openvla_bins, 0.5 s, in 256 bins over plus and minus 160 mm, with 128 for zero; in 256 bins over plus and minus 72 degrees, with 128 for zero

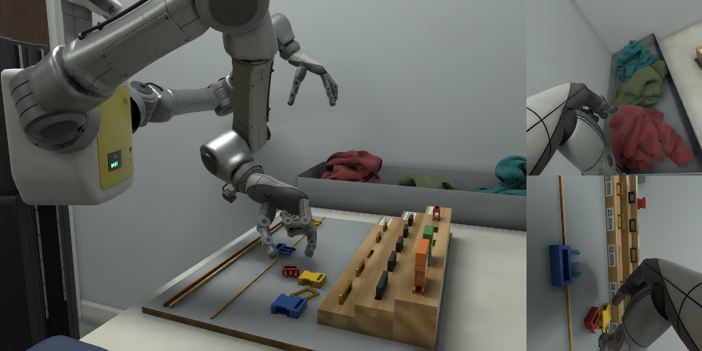R 49 130 764, 9 83 -56, 100 -6 7, 28, tips 14 20 134, 16 81 135, 7 47 80, -11 44 71. L 142 -219 1291, 0 98 19, -100 -1 3, 104, tips 9 10 133, 25 -112 135, 6 -113 135, -11 -113 131. Base. Camera 329, 0 -98 -19

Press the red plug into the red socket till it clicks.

128 144 130 128 145 130 69 128 128 128 128 128 128 128 128 128 128 128 128 128 128 128 128 128 128 255 128 128 128 128 128 128 128 128 128 128 128 128 128 128 128
